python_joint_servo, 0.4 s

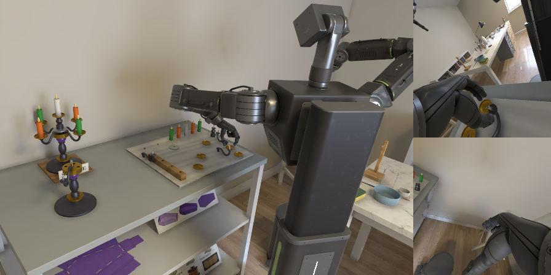R joints -9 128 15 119 99 -47 46, 482 -301 1184, 0 0 -100, 100 0 0, 81, tips 13 -10 103, 18 89 104, 3 90 105, -11 90 102, -24 88 86. L joints 79 37 -105 77 138 -63 -87, 473 107 901, -19 -12 -98, 30 94 -17, 34, tips 12 -16 105, 20 -62 105, 6 -63 105, -8 -34 56, -18 -33 50. Torso joints 769. Base. Camera -803 594 1543, 87 -25 -42, -24 -97 9
right.servo_j([-0.157, 2.233, 0.266, 2.073, 1.722, -0.812, 0.802])
right.gripper.move(0.081)
right.move_thumb(0.013, -0.010, 0.103)
right.move_index(0.018, 0.089, 0.104)
right.move_middle(0.003, 0.090, 0.105)
right.move_ring(-0.011, 0.090, 0.102)
right.move_little(-0.024, 0.088, 0.086)
left.servo_j([1.380, 0.646, -1.832, 1.346, 2.410, -1.107, -1.512])
left.gripper.move(0.034)
left.move_thumb(0.012, -0.016, 0.105)
left.move_index(0.020, -0.062, 0.105)
left.move_middle(0.006, -0.063, 0.105)
left.move_ring(-0.008, -0.034, 0.056)
left.move_little(-0.018, -0.033, 0.050)
torso.move(0.769)
base.move(0.000, 0.000, 0.000)

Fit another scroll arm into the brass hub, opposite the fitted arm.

left.servo_j([1.324, 0.627, -1.826, 1.317, 2.391, -1.083, -1.541])
left.gripper.move(0.026)
left.move_thumb(0.013, -0.023, 0.104)
left.move_index(0.020, -0.059, 0.105)
left.move_middle(0.005, -0.059, 0.105)
left.move_ring(-0.008, -0.034, 0.055)
